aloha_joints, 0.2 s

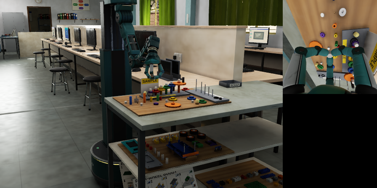R joints -4 24 107 -27 -90 -145, 565 -15 919, 16 0 -99, -78 62 -13, 10, tips 0 -13 135, 11 6 135, -12 7 135. Torso joints 653. Base. Camera 2048 -802 1241, -88 42 -24, 43 90 0
[-0.076, 0.427, 1.862, -0.463, -1.567, -2.539, 0.07, 0.000, -0.013, 0.135, 0.011, 0.006, 0.135, -0.012, 0.007, 0.135, 0.653, 0.000, 0.000, 0.000]

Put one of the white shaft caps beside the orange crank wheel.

[-0.018, 0.523, 1.641, -0.393, -1.399, -2.584, 0.00, 0.000, -0.004, 0.129, -0.002, -0.002, 0.124, 0.001, -0.001, 0.124, 0.653, 0.000, 0.000, 0.001]
